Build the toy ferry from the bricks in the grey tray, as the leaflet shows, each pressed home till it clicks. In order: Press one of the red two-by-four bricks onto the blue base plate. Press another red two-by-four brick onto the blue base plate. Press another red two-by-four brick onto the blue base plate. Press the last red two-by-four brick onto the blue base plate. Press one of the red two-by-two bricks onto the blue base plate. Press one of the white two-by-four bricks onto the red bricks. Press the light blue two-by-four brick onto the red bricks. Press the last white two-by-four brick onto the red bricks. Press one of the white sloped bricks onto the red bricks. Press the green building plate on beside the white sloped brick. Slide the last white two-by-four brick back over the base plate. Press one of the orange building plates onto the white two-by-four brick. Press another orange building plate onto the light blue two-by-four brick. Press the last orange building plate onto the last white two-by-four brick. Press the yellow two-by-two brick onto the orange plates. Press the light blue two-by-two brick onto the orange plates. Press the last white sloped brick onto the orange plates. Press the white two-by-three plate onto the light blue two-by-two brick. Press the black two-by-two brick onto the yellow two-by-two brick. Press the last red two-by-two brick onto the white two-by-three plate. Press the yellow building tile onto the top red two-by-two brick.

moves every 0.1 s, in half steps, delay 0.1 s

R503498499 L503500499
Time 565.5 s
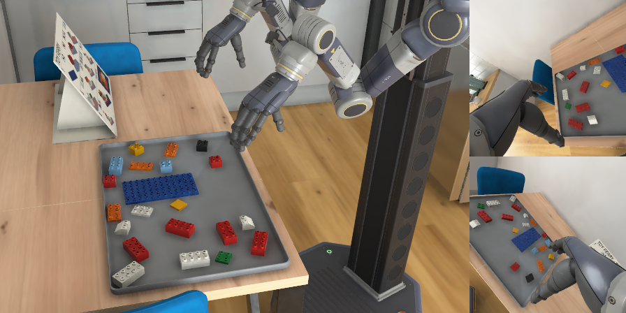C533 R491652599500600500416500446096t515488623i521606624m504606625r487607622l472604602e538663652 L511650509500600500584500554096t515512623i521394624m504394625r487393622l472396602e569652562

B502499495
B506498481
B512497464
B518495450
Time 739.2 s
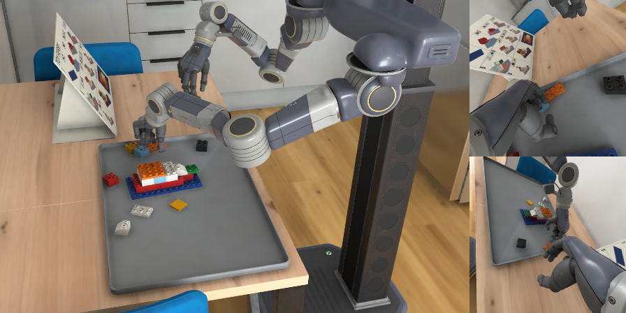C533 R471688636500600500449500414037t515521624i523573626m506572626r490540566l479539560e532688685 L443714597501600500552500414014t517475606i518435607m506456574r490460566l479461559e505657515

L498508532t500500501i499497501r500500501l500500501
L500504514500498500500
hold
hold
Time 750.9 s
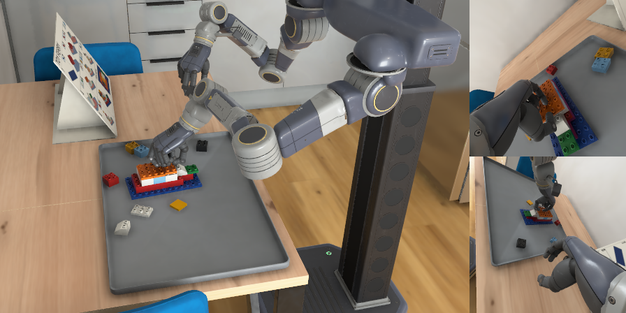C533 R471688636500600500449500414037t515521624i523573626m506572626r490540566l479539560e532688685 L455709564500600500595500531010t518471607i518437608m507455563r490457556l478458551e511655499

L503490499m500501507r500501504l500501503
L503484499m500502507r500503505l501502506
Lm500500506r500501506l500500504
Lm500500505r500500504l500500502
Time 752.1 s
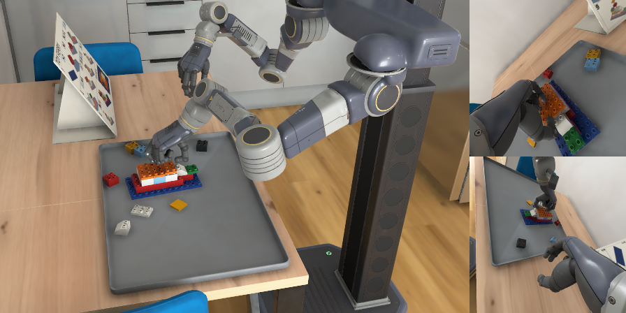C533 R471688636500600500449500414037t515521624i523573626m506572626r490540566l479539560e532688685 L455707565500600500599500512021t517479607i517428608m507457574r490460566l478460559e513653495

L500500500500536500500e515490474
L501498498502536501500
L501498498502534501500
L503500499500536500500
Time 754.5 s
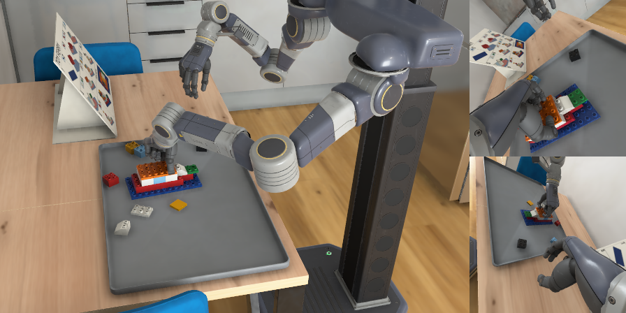C533 R471687636499600500449500414037t515521624i523573626m506572626r490540566l479539560e532688685 L454710565499600501534501406020t516477604i517428606m507457574r490460566l479461560e518655489

Lt500502503i499499502
Lt500503503
Lt500503504i499499503
hold
Lt500504504
R494502498t500496500i500504500m500504500 L502534497t500507504i499496503
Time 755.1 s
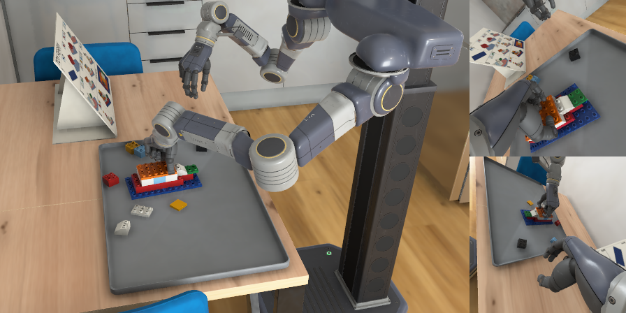C533 R471688636500600500449500414037t515521624i523573626m506572626r490540566l479539560e532688685 L454710565499600500534500406021t516478605i517428606m507457574r490460566l479461560e518655489

R485506490t500495500m500505500 L502510497t500507505i498495503e501498498
R472514481500502500500 L502484497t500508505i498493503
R453522469500506500500 L502468497
R442528457500510500500 L505464496t500502500i500499499
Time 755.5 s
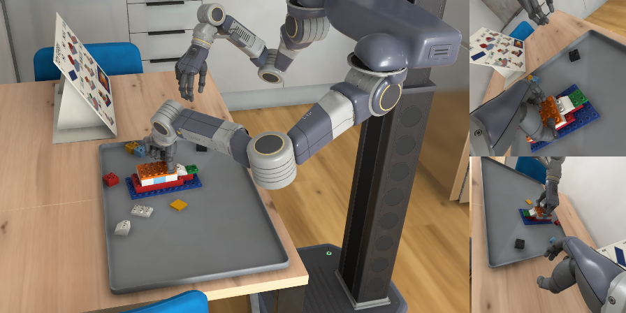C533 R467690634500600500449500414045t515517624i523577626m506577626r490540566l479539560e530688684 L454709565500600499534499406028t516483609i516424609m507457574r490460566l479461560e518653489

R437534451500512500500 L513474484t500497497i500502498
R432538447499512502500 L521484468500498500500t500496497i501503498
R427538447501514503500 L533486447500492500500e540492454
R424538447501514503500 L542484429500488500500e556488441
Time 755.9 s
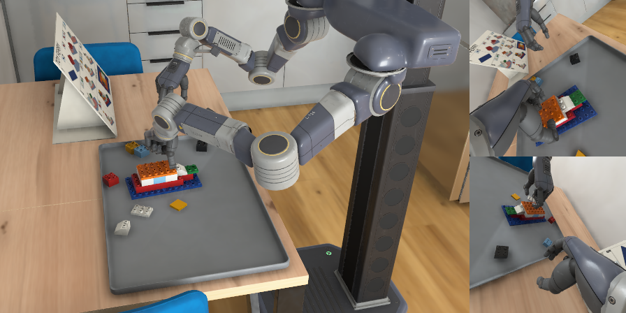C533 R453697624501600500442500419046t515516624i523577626m506577626r490540566l479539560e521687679 L456703562500600500534500406028t516483607i516424608m507457574r490460566l479461560e520651485

R426538446499514502500 L550482418500484500500e571492437
R427538447499514502500 L554482416500480500500e581494439
R431536452501514503500 L552480414500480500500e583492447
R438532456501510503500 L552480414501480498500e585492455
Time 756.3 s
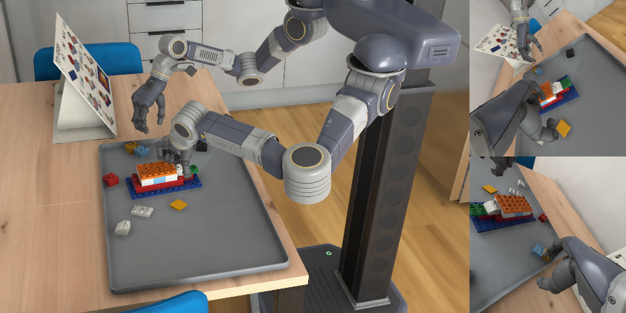C533 R436706612501600500434501425046t515516624i523577626m506577626r490540566l479539560e510686673 L467699545499600500546500411026t516482607i517425608m507457574r490460566l479461560e536649471

R454524467499506502500 L554482416501480498500e590492462
R470516480 L554482416498480499500
R487508491 L554480416498480499500
L551480416500480500500e592496484
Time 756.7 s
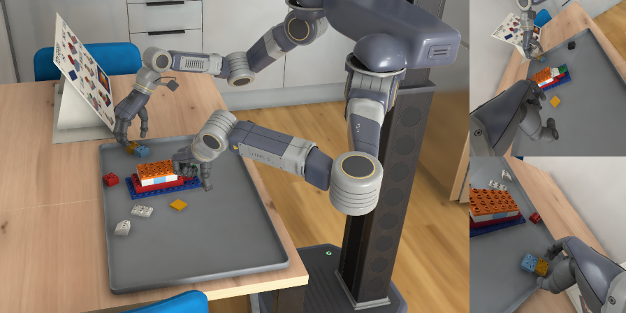C533 R425712604501600500430501429046t515516624i523577626m506577626r490540566l479539560e502683667 L478695525499600500559500419026t516482607i517425608m507457574r490460566l479461560e557647462

L551480416500480500500e590490490
R502498501 L551480416499480497500e586494497
L549482419499484497500e577496503
L545484429500488500500e569498508
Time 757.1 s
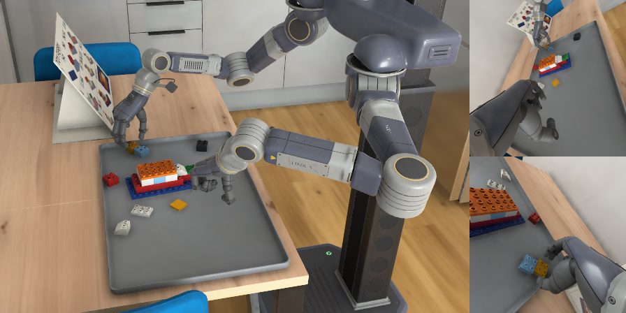C533 R425712604500600500430500429046t515516624i523577626m506577626r490540566l479539560e502683667 L490690506500600500571500430026t516482607i517425608m507457574r490460566l479461560e579646460

L533488447500492500500e546496507
L522492467
L511496483
hold
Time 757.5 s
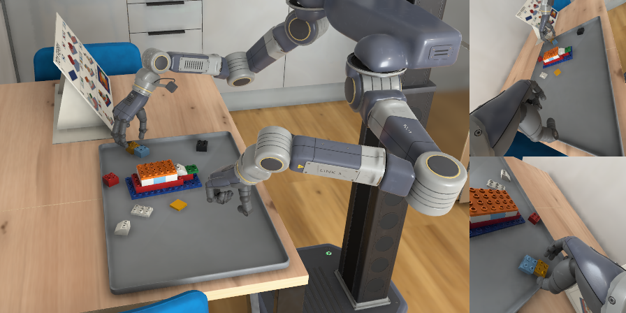C533 R425712604500600500430500429046t515516624i523577626m506577626r490540566l479539560e502683667 L497688494499600501576501435026t516482607i517425608m507457574r490460566l479461560e591646461

hold
hold
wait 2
L501498503
hold
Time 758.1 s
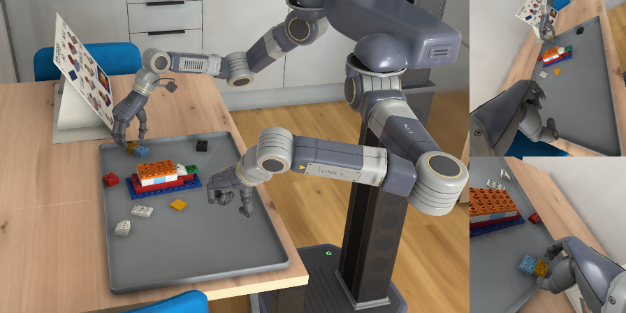C533 R425712604500600500430500429046t515516624i523577626m506577626r490540566l479539560e502683667 L497688493500600500576500435026t516482607i517425608m507457574r490460566l479461560e591646461

L501500503
hold
hold
hold
R501516503500504500500t500510500i500491500m500491500
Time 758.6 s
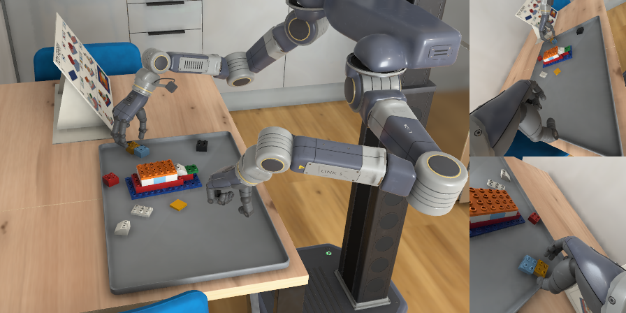C533 R425712604500600500430500429046t515516624i523577626m506577626r490540566l479539560e502683667 L497688494500600500576500434026t516482607i517425608m507457574r490460566l479461560e591646461

R501530503500506500500t500513500i500488500m500487500
R501526503500504500500t500513500i500488500m500487500
R501512503t500509498i500495499m500496498r500500499l500500499
Rt502521494i499491497m500492496r500500497l500500498
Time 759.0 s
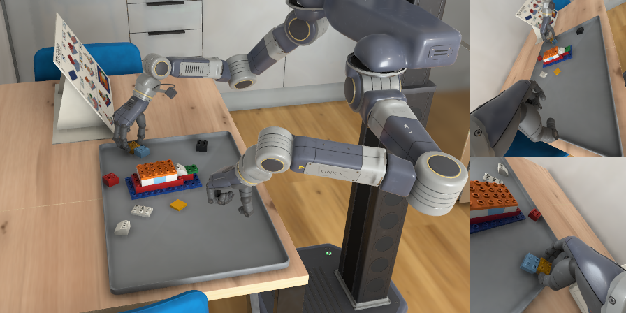C533 R425716604500600500428500431028t515525625i524568626m506568626r490540566l479539560e504685666 L497688494500600500576500434026t516482607i517425608m507457574r490460566l479461560e591646461

R503502502t503533487i498485494m499486493l501500497
Rt503531488m499486494r500500497
Rt504532487i498484495m499485494r500500497l501501497
hold
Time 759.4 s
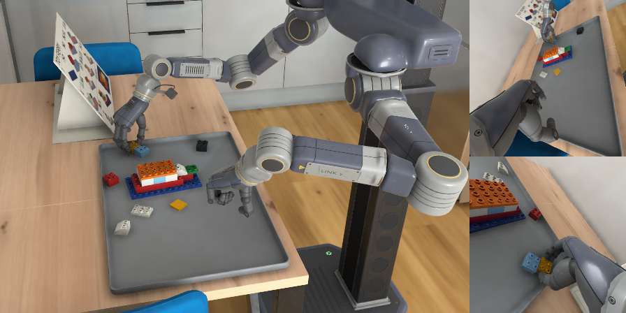C533 R425717604500600500428500431026t515527624i523568625m506568625r490540563l479539557e504685666 L497688494500600500576500434026t516482607i517425608m507457574r490459566l479461560e591646461

Rr500500497l501500498
R502498501t503530488m500486494r500500497l500500498
R502482501t503528489i498485495l500500498e491490506
R500462500e484482509
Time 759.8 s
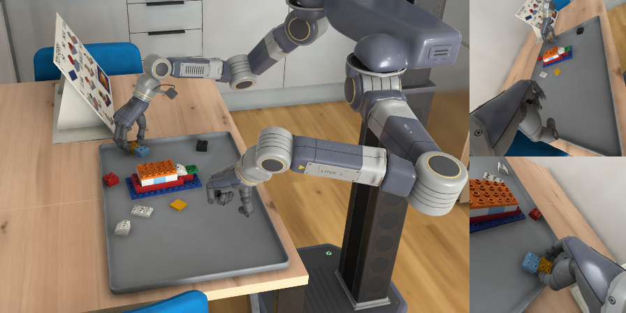C533 R425716604501600500428500431026t515527624i523568625m506568625r491540559l479539554e504685666 L497688494500600500576500435026t516482607i517425608m507457574r490460566l479461560e591646461

R503436495500502500500t503527490i498486496m499487495r499501498l500501498e477474506
R508422484500506500500e471470500 L503498502
R517432456500514500500e468476486
R524454427500522500500e468486469
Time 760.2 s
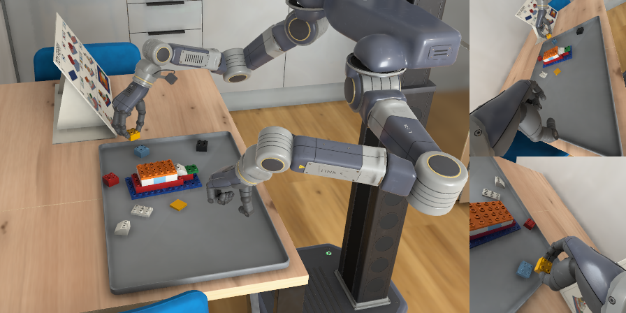C533 R426702601500600500425500434026t515527624i523568625m506568625r490541557l479540552e499680667 L497688494500600500576500435026t516482607i517425608m507457574r490460566l479461560e591646461

R531478410500526500500t503527490i499486496r500502499l500501499e471494454
R533494404500528500500e472496445
R533500404500528500500
R531500406500528500500
